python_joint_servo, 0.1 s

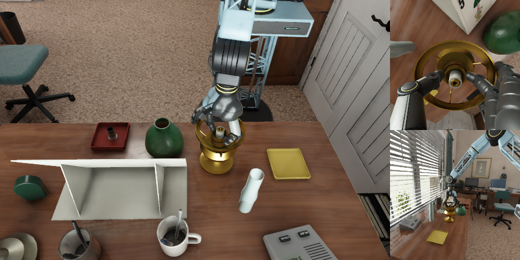R joints 18 39 4 100 -5 40 129, 722 -178 162, 1 -1 -100, -77 -64 0, 44, tips 0 -35 175, 30 96 176, 0 33 178, -30 95 176. Torso joints 507. Camera 1240 -245 754, -66 -2 -75, -4 100 1
arm.servo_j([0.315, 0.689, 0.074, 1.745, -0.083, 0.701, 2.250])
arm.gripper.move(0.044)
arm.move_thumb(0.000, -0.035, 0.175)
arm.move_index(0.030, 0.096, 0.176)
arm.move_middle(0.000, 0.033, 0.178)
arm.move_ring(-0.030, 0.095, 0.176)
torso.move(0.507)

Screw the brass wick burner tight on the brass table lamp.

arm.servo_j([0.294, 0.690, 0.048, 1.749, -0.056, 0.695, 2.325])
arm.gripper.move(0.027)
arm.move_thumb(0.000, -0.011, 0.168)
arm.move_middle(0.000, -0.004, 0.164)
arm.move_ring(-0.030, 0.096, 0.176)
